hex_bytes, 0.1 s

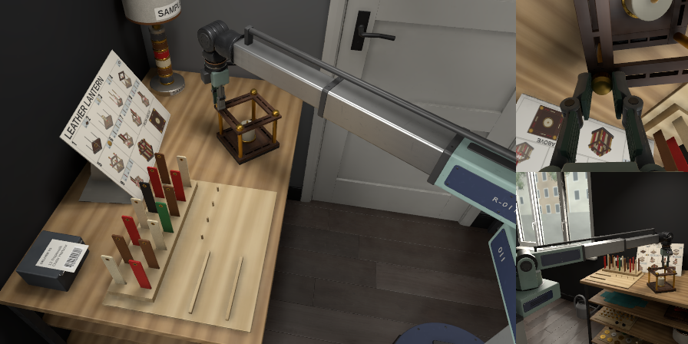R -118 760 999, 0 100 0, 46 0 -89, 22. Base. Camera 917, 1 74 68, 100 -1 0

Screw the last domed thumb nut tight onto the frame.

8008008008008008009E1800800800
